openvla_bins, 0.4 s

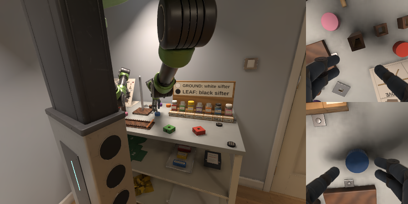R 34 57 1171, 7 95 31, -40 31 -87, 57, tips 0 -38 145, 12 36 147, -12 37 147. L -259 -46 1286, 10 94 32, -69 -17 71, 57, tips 0 38 146, 12 -37 147, -12 -37 147. Base. Camera 478, -6 -95 -31

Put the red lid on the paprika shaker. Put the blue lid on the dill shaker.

128 128 128 128 128 128 117 128 128 128 128 128 128 128 128 128 86 148 181 124 116 128 116 128 128 128 128 128 128 128 128 128 128 128 128
